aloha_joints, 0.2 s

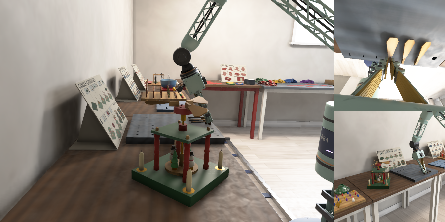R joints 12 48 101 -9 56 -6, 658 -172 69, -44 -4 -90, 3 -100 3, 7. Torso joints 149. Camera 917 1035 381, -4 -97 -22, -100 3 3
[0.201, 0.841, 1.771, -0.154, 0.970, -0.106, 0.04, 0.149]

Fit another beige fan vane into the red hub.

[0.194, 0.815, 1.768, -0.152, 0.999, -0.112, 0.00, 0.149]
